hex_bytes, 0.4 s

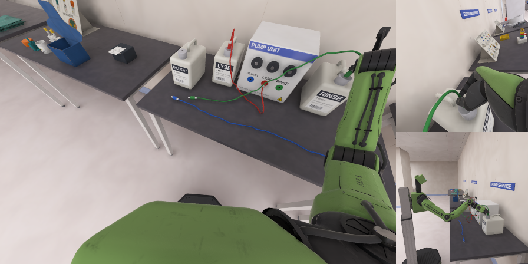R 623 311 491, 16 58 80, 97 3 -22, 0, tips 16 39 124, 16 57 125, 7 45 63, -10 43 56. Base. Head 4 58. Camera 548, 0 85 53, 100 0 0

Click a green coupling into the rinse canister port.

8167FE7EE800800800FFF7FE7F280D80080C80D800800800800800800800800800800800
